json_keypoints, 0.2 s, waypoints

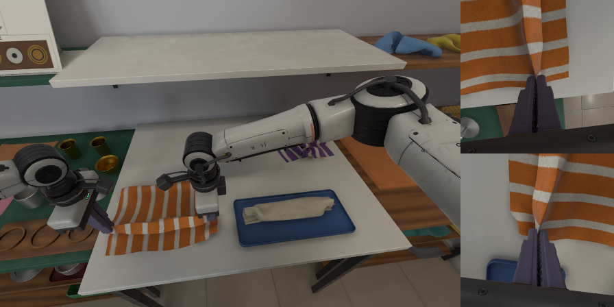R 425 -6 849, 2 -1 -100, 100 -3 2, 2. L 439 276 849, 2 0 -100, -100 3 -2, 3. Base. Head -10 45. Camera 150 -14 1367, 70 -12 -71, -17 -99 0
{"right": {"points": [422.6, -5.3, 968.7, 413.8, -5.8, 848.5, 436.2, -6.5, 849.0]}, "left": {"points": [437.3, 276.1, 969.2, 427.9, 276.7, 849.0, 450.4, 276.0, 849.4]}, "base": [0.0, 0.0, 0.000], "head": [-0.173, 0.785]}

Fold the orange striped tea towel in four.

{"right": {"points": [424.6, -5.6, 952.1, 412.9, -5.5, 832.3, 432.9, -6.1, 832.0]}, "left": {"points": [439.1, 276.3, 951.9, 427.0, 276.7, 832.1, 447.1, 276.1, 831.8]}, "head": [-0.172, 0.786]}
